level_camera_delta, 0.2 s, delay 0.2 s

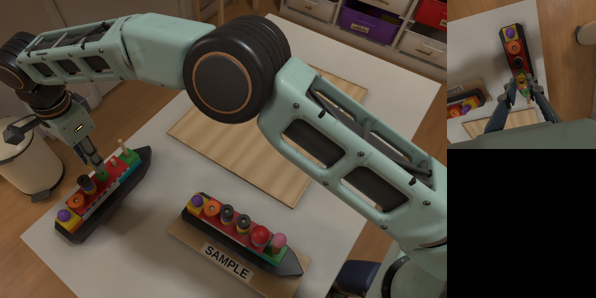R -307 605 376, 0 100 0, -82 0 57, 26. Base. Camera 767, -2 83 55, 100 2 0

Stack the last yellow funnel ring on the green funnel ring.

R499519500500500500488
